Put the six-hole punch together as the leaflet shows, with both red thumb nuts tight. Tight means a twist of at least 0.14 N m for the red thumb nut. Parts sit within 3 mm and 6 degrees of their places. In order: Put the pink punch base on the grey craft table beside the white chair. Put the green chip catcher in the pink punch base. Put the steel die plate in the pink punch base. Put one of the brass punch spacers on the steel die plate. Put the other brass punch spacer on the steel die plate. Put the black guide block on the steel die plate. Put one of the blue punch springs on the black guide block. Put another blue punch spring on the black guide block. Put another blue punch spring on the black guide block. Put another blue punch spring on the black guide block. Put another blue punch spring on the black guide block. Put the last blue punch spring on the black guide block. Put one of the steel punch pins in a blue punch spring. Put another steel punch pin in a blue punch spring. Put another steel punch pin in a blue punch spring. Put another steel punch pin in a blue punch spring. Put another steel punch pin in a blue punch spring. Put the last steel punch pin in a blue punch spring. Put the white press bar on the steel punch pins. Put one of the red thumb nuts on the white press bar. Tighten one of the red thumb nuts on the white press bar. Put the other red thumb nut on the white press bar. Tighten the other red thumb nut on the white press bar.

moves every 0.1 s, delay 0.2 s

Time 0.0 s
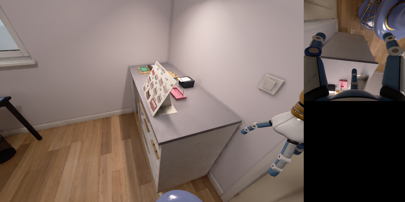C536 R598587301500600499400500509142t500418647i571541647m429541647e540535245 E505536

hold
R500498500
R500493500e500493500
R500486500e500485500
R500480500e500480500
R500476500e500479501
R500474500e500479501
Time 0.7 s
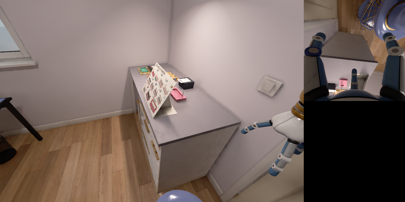C536 R598587301500600499400500509142t500418647i571541647m429541647e540535245 E505536

R500477500e500480500
R500479500e500480500
R500480500e500479500
R500480500e500479500
R500479500e500479500
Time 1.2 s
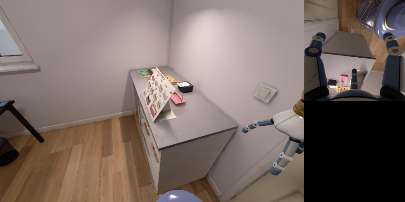C536 R598586301500600499400500509142t500418647i571541647m429541647e540535245 E505536

R500480500e500480500
R500480500e500480500
R500480500e500480500
R500480500e500479500
R500481500e500479500
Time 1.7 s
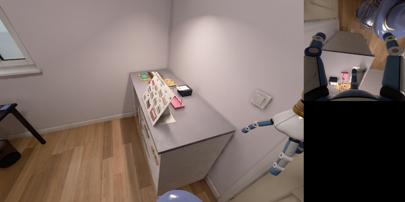C536 R598586301500600499400500509142t500418647i571541647m429541647e540535245 E505536

R501484500e500479499
R501490500e500485499
R500497500
hold
hold
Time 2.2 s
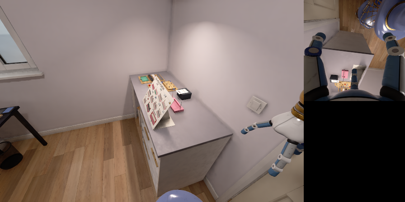C536 R598588301500600499400500509142t500418647i571541647m429541647e540535245 E505536

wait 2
E500506
E500526
E500550
E500562
E500553
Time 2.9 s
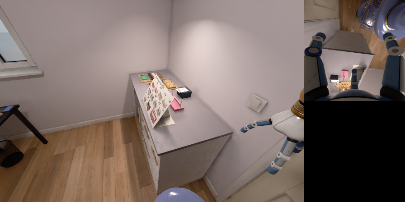C539 R598586301500600499400500509142t500418647i571541647m429541647e540534245 E505539

hold
hold
hold
hold
hold
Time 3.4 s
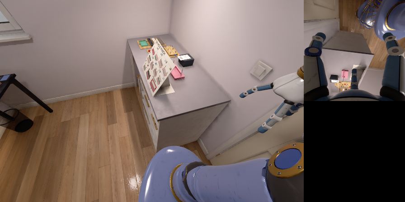C551 R598582304500600499400500509142t500418647i571541647m429541647e540530248 E505552

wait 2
B500501498
B500505494
B500509489
B501514484
B501518478
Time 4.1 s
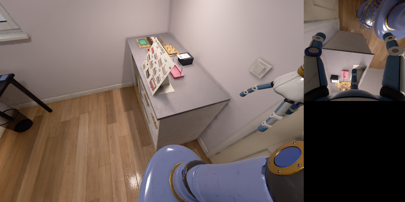C552 R598582304500600499400500509142t500418647i571541647m429541647e540530248 E505552

B501523472
B501527467
B502531462
B502535457
B502539453
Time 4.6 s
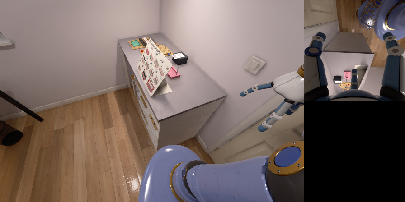C552 R598582304500600499400500509142t500418647i571541647m429541647e542530248 E505552

B503542449
B503546445
B503547443
B504549440
B504551437
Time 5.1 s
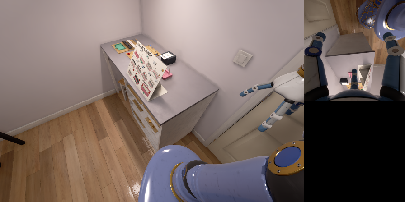C552 R598582304500600499400500509142t500418647i571541647m429541647e541530248 E505552

B504554434
B505554434
B505556432
B504555433
B504556432
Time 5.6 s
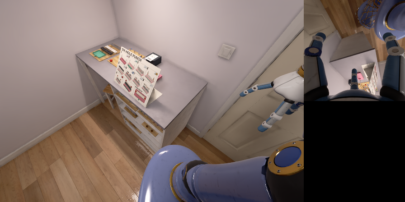C552 R598582304500600499400500509142t500418647i571541647m429541647e540530248 E505552

B505555433
B505553435
B504553435
B504551438
B504549440
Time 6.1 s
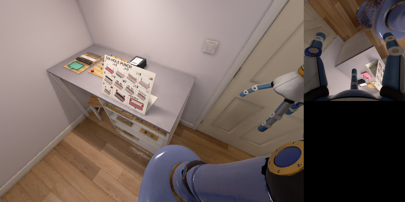C552 R598582304500600499400500509142t500418647i571541647m429541647e540530248 E505552

B503547443
B503545446
B503540451
B502538454
B502533459
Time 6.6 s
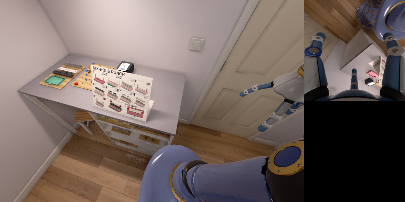C551 R598582304500600500400500509142t500418647i571541647m429541647e540530248 E505552

B502530464
B501526469
B501522473
B501517479
B500512485
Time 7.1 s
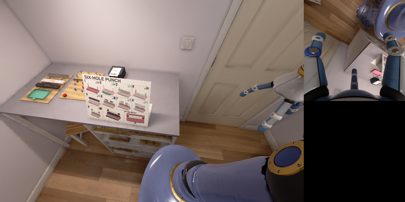C552 R598582304500600499400500509142t500418647i571541647m429541647e541530248 E505552

B500507491
hold
B500503500
B500506500
B501511500
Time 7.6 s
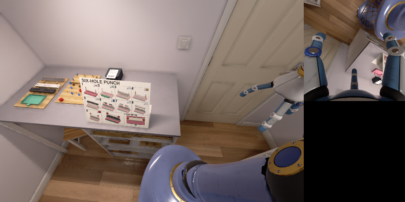C552 R598582304500600499400500509142t500418647i571541647m429541647e540530248 E505552

B501515500
B501519500
B501524500
B501529500
B502532500
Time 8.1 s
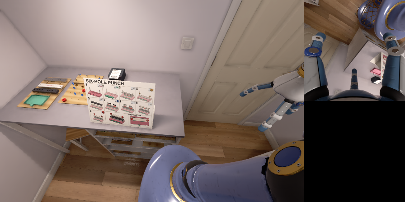C552 R598582304500600499400500509142t500418647i571541647m429541647e540530248 E505552

B502536500
B502539500
B502542500
B503546499
B503548499
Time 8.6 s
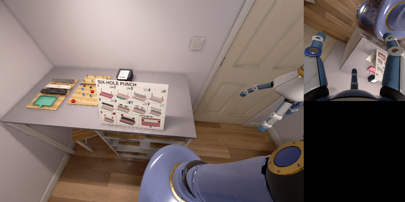C552 R598582304500600499400500509142t500418647i571541647m429541647e540530248 E505552

B503550500
B502553500
B503554500
B503555499
B503557499
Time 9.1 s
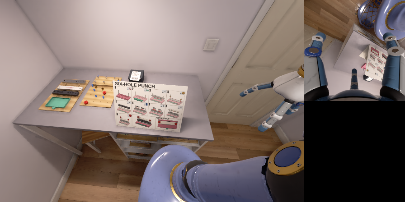C552 R598582304500600499400500509142t500418647i571541647m429541647e541530248 E505552

B503557500
B503558500
B503557500
B503556499
B503556499
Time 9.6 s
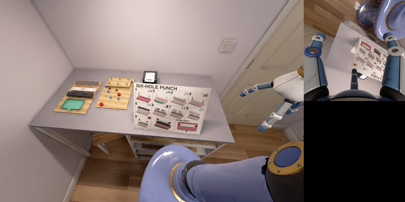C552 R598582304500600499400500509142t500418647i571541647m429541647e540530248 E505552

B503554500
B503553500
B503550500
B503548500
B502546499
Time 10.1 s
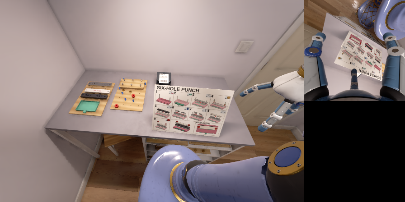C552 R598582304500600499400500509142t500418647i571541647m429541647e541530248 E505552

B502543499
B502539500
B502536500
B502532500
B502528500
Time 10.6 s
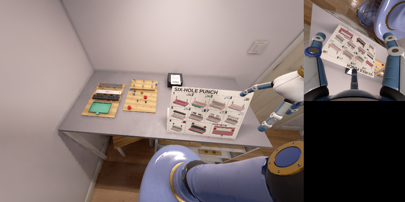C552 R598582304500600499400500509142t500418647i571541647m429541647e541530248 E505552

B501524500
B501520500
B501516500
B501511500
B500507500
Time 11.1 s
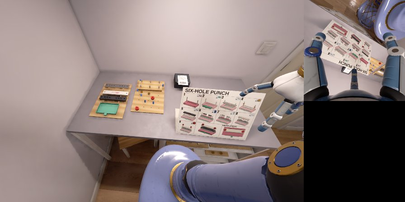C552 R598582304500600499400500509142t500418647i571541647m429541647e541530248 E505552

hold
hold
hold
hold
hold
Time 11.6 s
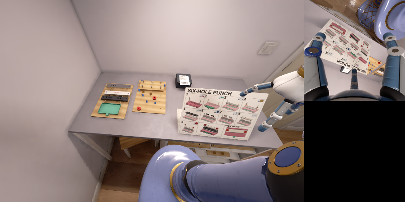C552 R598582304500600499400500509142t500418647i571541647m429541647e540530248 E505552

R499504513500507500500t500504500i497498500m503498500
R497508528500516500500t500509500i492495500m508495500
R495513545500526500500t500512500i490494500m510494500
R493517556501533500500t500510500i491495500m509495500
R492520562501537500500t500507500i491495500m509495500
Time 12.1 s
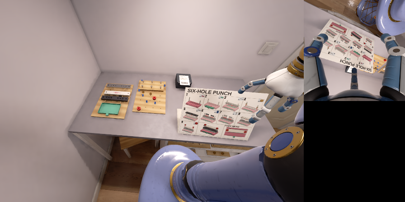C552 R597585315500600499405501531129t500427647i563536647m437536647e543529255 E505552

R492521565501539500500t500505500i491495500m509495500
R492521567501539500500t500505500i491495500m509495500
R492520566501538500500t500506500i491495500m509495500
R491521566501539500500t500507500i491495500m509495500
R492522563501538500500t500508500i490495500m510495500
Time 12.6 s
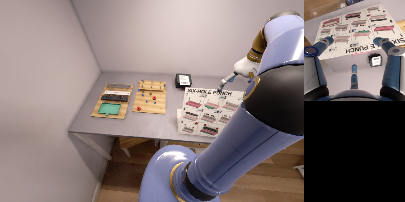C552 R593596349500600498448501585101t500438647i549528647m451528647e550533281 E505552

R495527554501532500500t500508500i492495500m508495500
R499535543499525499500t500508500i496498500m504498500
R502544531497516499500t500508500i497498500m503498500
R505550522496509500500t500508500
R507552518495506500500t500504499i490494498m510494498
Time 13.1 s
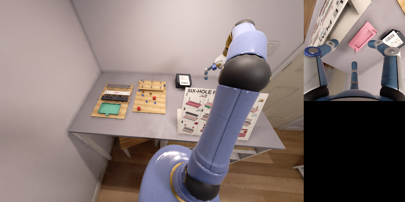C552 R591613375500600495498505600077t500451647i539523647m461523647e554546306 E505552

R507551516495506500500i499500500m501500500
R506545513496505500500t500501500m498501500
R505538510496504500500
R504528508497503500500i502501500
R502519506
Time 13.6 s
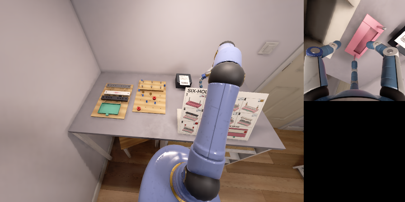C552 R595638383498599485508515599071t500456647i537522647m463522647e558561321 E505552

R501509503500501499500
hold
R500500500500500500500
hold
R500501500
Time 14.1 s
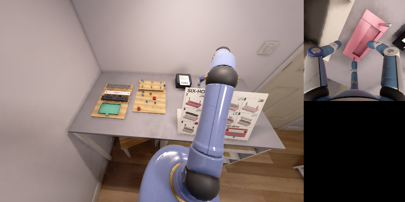C552 R595643384499599483510517598072t500456647i538522647m462522647e559565324 E505552

R499510501
R499522501
R499531502500499500500
R499535501
R500532501
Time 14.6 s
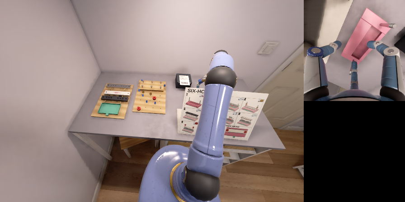C552 R595651385498599483509517598072t500456647i538522647m462522647e560568326 E505552

R500526500
R500521499
R500516500
R500513500
R500511500
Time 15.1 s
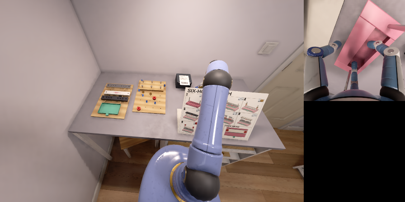C552 R595665385498599483509517598072t500456647i538522647m462522647e560573329 E505552

R500507500
hold
hold
Rt500503500i497498500m502499500
R501501501t500505500i496497500m504498500
R501502502t500505500i496497500
